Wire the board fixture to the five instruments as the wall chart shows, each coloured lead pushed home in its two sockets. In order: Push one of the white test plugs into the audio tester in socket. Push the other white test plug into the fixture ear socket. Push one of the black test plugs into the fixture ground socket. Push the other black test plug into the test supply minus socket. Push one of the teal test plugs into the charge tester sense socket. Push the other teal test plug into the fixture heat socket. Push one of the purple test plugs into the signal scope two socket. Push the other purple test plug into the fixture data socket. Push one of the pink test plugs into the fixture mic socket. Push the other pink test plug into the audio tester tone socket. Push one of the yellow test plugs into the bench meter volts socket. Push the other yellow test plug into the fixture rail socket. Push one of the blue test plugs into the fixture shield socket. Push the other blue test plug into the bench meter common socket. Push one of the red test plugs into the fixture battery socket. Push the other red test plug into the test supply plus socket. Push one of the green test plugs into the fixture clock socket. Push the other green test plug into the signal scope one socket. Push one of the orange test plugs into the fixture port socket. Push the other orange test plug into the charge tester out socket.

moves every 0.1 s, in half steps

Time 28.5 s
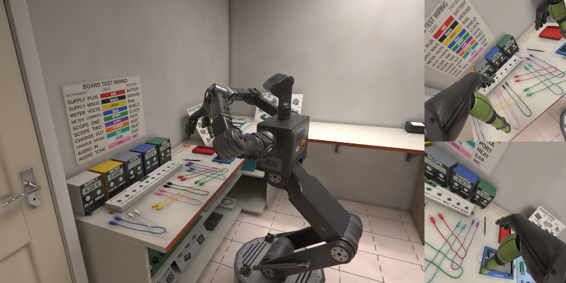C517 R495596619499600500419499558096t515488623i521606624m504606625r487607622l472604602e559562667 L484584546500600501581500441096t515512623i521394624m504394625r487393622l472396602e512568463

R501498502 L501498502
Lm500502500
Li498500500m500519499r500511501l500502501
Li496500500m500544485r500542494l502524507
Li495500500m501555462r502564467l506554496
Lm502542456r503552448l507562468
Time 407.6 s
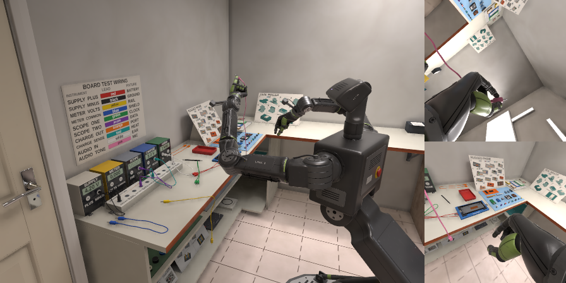C517 R587602608460591494481498598010t515529624i515565626m506544574r490541566l479540559e685571603 L533528605516416552469446422002t514466625i516443625m507455563r490457557l478459552e516597497

L504460485
L505466489501502502500
L503474490
L504480492
L502486493
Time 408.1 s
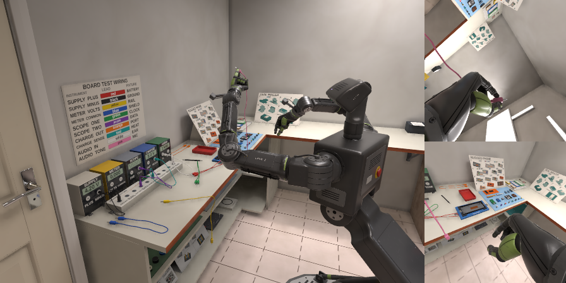C517 R587602608460591494481498598010t515529624i515565626m506544574r490541566l479540559e685571603 L534520603517416552468446422002t514466625i516443625m507455563r490457557l478459552e515591497

hold
hold
hold
hold
hold
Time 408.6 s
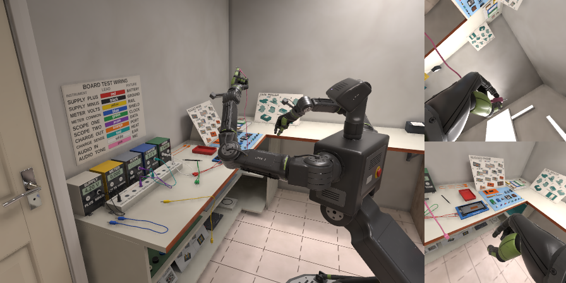C517 R587602608460591494480498598010t515529624i515565626m506544574r490541566l479540559e685571603 L534520603517416552469446422002t514466625i516443625m507455563r490457557l478459552e515591497

hold
hold
hold
hold
hold
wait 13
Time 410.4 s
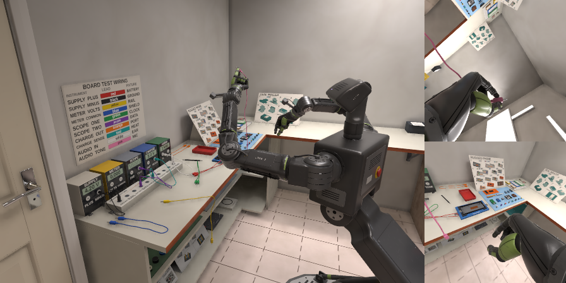C517 R587602608460591494481498598010t515529624i515565626m506544574r490541566l479540559e685571603 L534520603517416552468446422002t514466625i516443625m507455563r490457557l478459552e515591497

hold
hold
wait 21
B504502500
B514509500
B526517501
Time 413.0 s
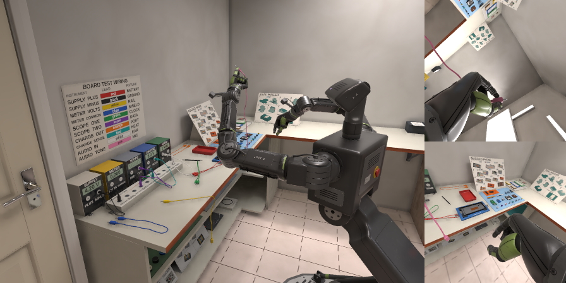C517 R584602609459591494481498598010t515529624i515565626m506544574r490541566l479540559e682571604 L532519603517416551469446422002t514466625i516443625m507455563r490457557l478459552e513591497

B537525501
L483504500 B544530501
B548532501
B547531501
L509496498500500500500 B543529501
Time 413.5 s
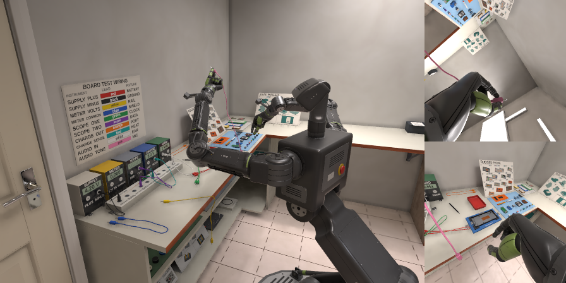C517 R553603616460591493480499598010t515529624i515565626m506544574r490541566l479540559e654571611 L499520611516416552469446422002t514466625i516443625m507455563r490457557l478459552e485591504

B536524501
B526517500
B514510500
hold
hold
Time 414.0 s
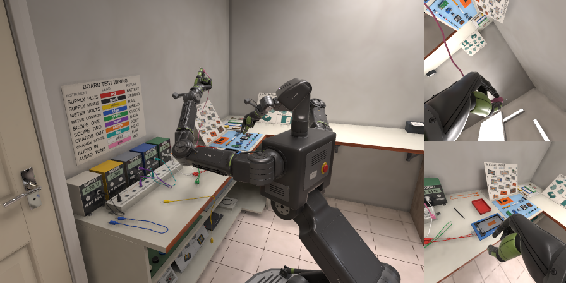C517 R542602618460591493480498598010t515529624i515565626m506544574r490541566l479540559e641571614 L489520613516416552469446422002t514466625i516443625m507455563r490457557l478459552e470591506

hold
hold
hold
hold
hold
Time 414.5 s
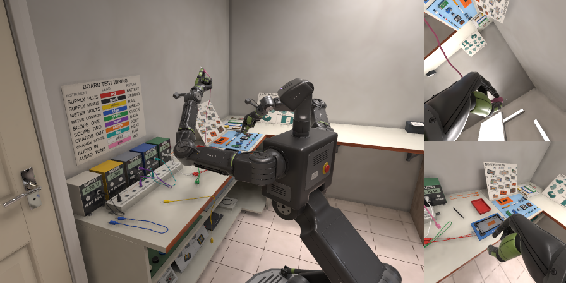C517 R542603619460591493480498598010t515529624i515565626m506544574r490541566l479540559e640572615 L489520613516416552469446422002t514466625i516443625m507455563r490457557l478459552e471591507

hold
hold
hold
hold
L498498494498500501500
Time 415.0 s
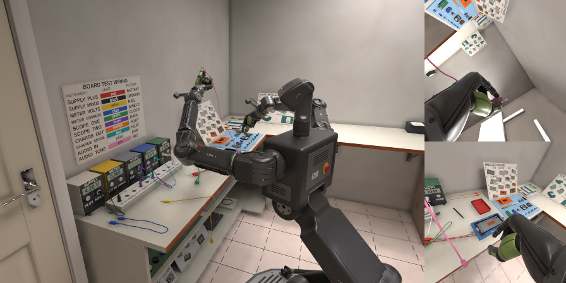C517 R542602619460591493480498598010t515529624i515565626m506544574r490541566l479540559e640571615 L489520613516416552469446422002t514466625i516443625m507455563r490457557l478459552e471591507

L495498489498500504500
L490496483498498507500
L486496478496498508500
L483496473493498510500
L478496469489498513500
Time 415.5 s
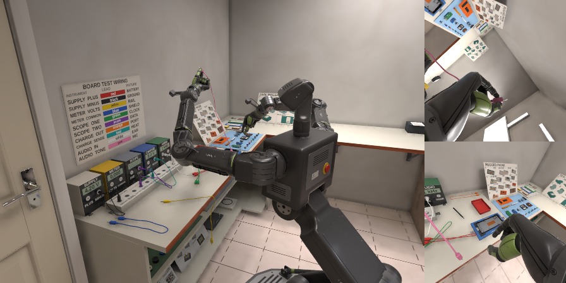C517 R542602619460591493480498598010t515529624i515565626m506544574r490541566l479540559e640572615 L485520609522420557475440424002t514466625i516443625m507455563r490457557l478459552e469590503

L470496462489498515500
L466496458489496518500
L463496450487496522500
L461496447485496523500
L455496441482494526500t501490497i501509497
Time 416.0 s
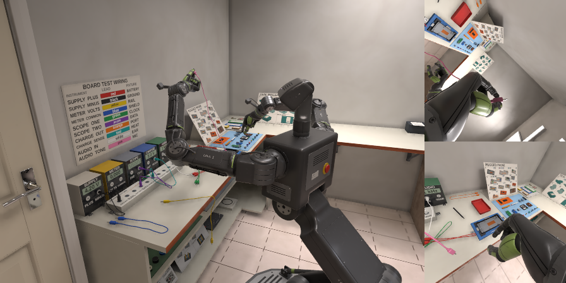C517 R542602619460591493480498598010t515529624i515565626m506544574r490541566l479540559e640572615 L475521597534434567491427433002t514466625i516443625m507455563r490457557l478459552e465585493

L449494438481494529500t502489497i502510497
L447496435481494531500t502487496i502512496r500499499l500499499
L445496431479494533500t502486495i502514495e497462455
L444496430479494533500t502484494i502516494m500500499
L445494431478494531500t502483494i503517493
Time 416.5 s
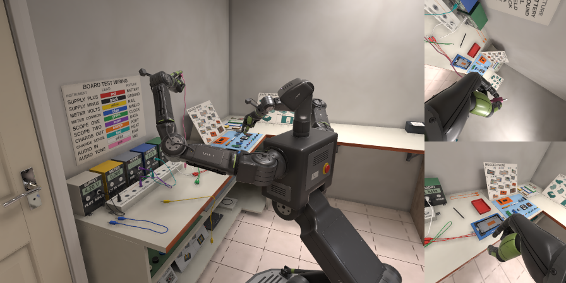C517 R542602619460591493480498598010t515529624i515565626m506544574r490541566l479540559e640572615 L459521579545461580518416448000t514465624i516443625m507455563r490457556l478458551e463576481

L447496435478492531500
L447496435479492533500
L447496435479494533500
L446494433478494534500
L447494435478492534500
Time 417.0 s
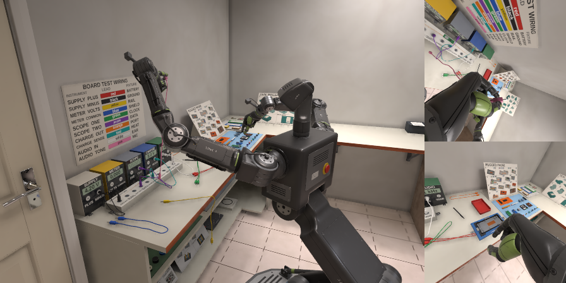C517 R542602619460591493480498598010t515529624i515565626m506544574r490541566l479540559e640572615 L443522562547493588547418468000t514464624i516443625m507455563r490457556l478458551e466565475

L447494437478492534500
L447494437478492534500
L448494439478492534500
L450494445478492534500
L452492448479492533500
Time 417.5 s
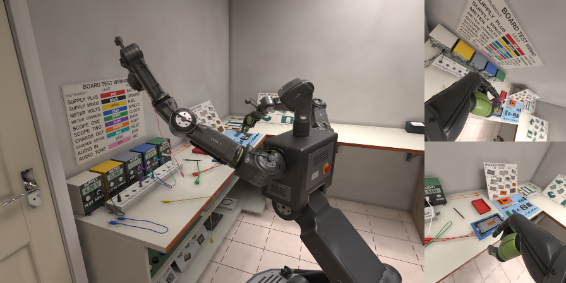C517 R542602618460591493480498598010t515529624i515565626m506544574r490541566l479540559e640572615 L429522546540522589571431486000t514464624i516443625m507455563r490457556l478458551e472551474

L459494454480492530500
L461494457483492527500
L470496462485494523500
L486498478491496514500e509490498
Lt503486496i502515495e495504494
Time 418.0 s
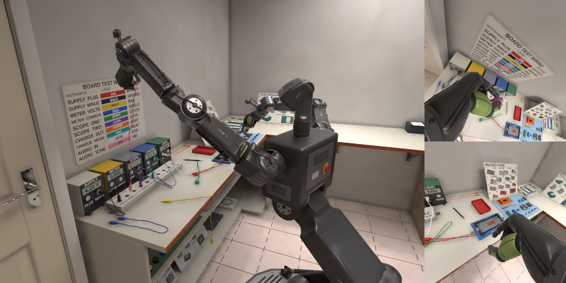C517 R542602619460591493480498598010t515529624i515565626m506544574r490541566l479540559e640571615 L420522535528543586585447499000t514464624i516443625m507455563r490457556l478458551e480541477

Lt503488496i502513495
Lt503493498i501508497
Lm500500501
Lt502492498
Lt501492498r499501500l500501501
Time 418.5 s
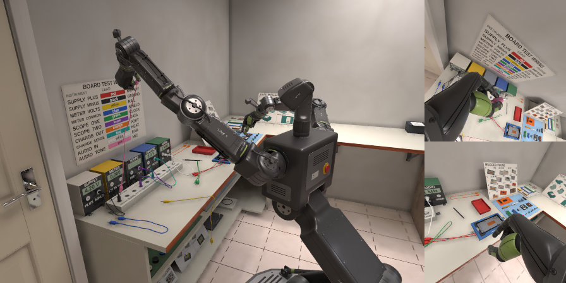C517 R542602619460591493480498598010t515529624i515565626m506544574r490541566l479540559e640571615 L419522535528543586585447499002t515466625i516443625m507455563r490457556l478458551e480541476

hold
L504498499
hold
hold
hold
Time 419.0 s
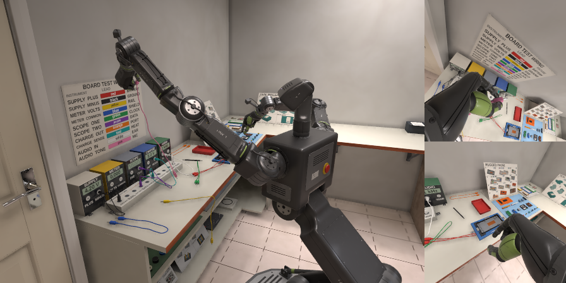C517 R542602619460591493480498598010t515529624i515565626m506544574r490541566l479540559e640571615 L419522535528543586585447499002t515466625i516443625m507455563r489458556l478459552e479542476

hold
hold
hold
hold
hold
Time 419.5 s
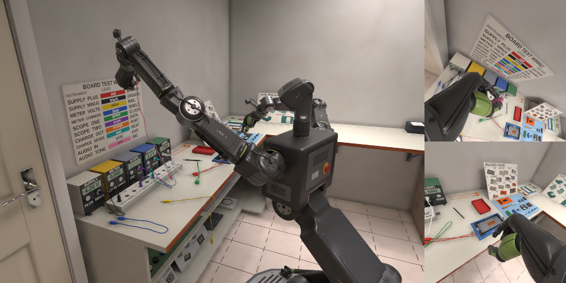C517 R542602619460591493480498598010t515529624i515565626m506544574r490541566l479540559e640571615 L420522535528543586585447499002t515466625i516443625m507455563r489458556l478459552e479542476

hold
Lt500491498l501500500
hold
hold
hold
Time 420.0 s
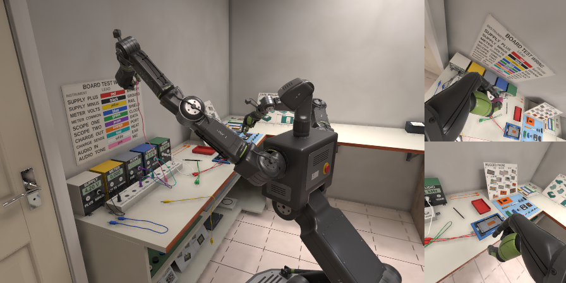C517 R542602619460591493480498598010t515529624i515565626m506544574r490541566l479540559e640571615 L420522535528543586585447499002t515465625i516443625m507455563r489458556l478459551e479542476

hold
hold
hold
hold
hold
